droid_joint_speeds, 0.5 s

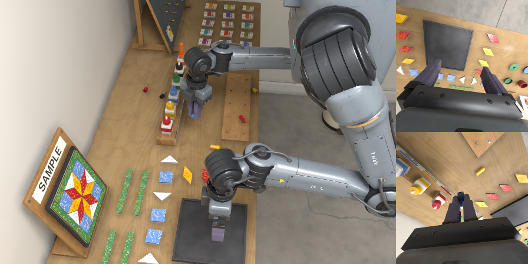R joints -16 -3 -8 112 -27 -95 -25, 334 -133 151, 4 6 -100, -85 53 0, 13. L joints -36 7 -1 136 28 -101 -23, 221 290 209, 0 0 -100, 0 100 0, 94. Torso joints 695. Base. Camera 218 822 1119, 7 -67 -74, -99 -11 0

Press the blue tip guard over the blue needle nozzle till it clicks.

[-0.48, -0.14, 0.30, 0.21, 0.73, 1.38, 0.45, 1.00, 0.00, 0.00, 0.00, -0.01, 0.00, 0.01, -0.01, 0.00, 0.003, 0.000, 0.000, 0.000]
